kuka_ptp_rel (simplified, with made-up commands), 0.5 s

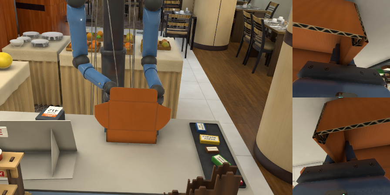R joints -33 -1 88 -16 -68 43, 462 -39 808, 41 -5 -91, 11 99 0, 26. L joints 0 -5 91 3 -62 -8, 492 207 804, 42 -5 -91, 12 99 0, 14. Torso joints 764. Base. Camera 1761 -71 1643, -89 15 -44, 14 99 6

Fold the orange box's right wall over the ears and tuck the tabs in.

R: PTP_REL {A1 0.00, A2 0.22, A3 -0.27, A4 -0.05, A5 -0.28, A6 0.28}
R: GRIP(16.0)
L: PTP_REL {A1 0.01, A2 0.01, A3 -0.06, A4 0.01, A5 0.04, A6 -0.01}
L: GRIP(9.4)
SET_base({forward 0.0, left -0.1, turn_left -0.05})
